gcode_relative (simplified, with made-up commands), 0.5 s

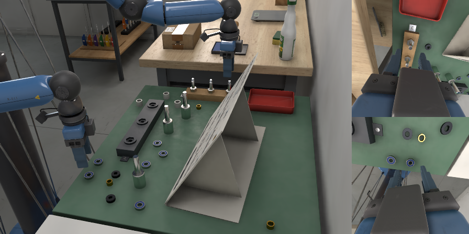R 277 -152 75, 0 0 -100, 31 -95 0, 50. L 624 345 122, 0 0 -100, -5 -100 0, 46. Base. Camera 743 -810 669, -23 81 -54, 97 24 -7

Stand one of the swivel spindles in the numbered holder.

T1 G91 G1 X0.3 Y0.0 Z-18.0
T2 G91 G1 X0.1 Y0.0 Z-17.9
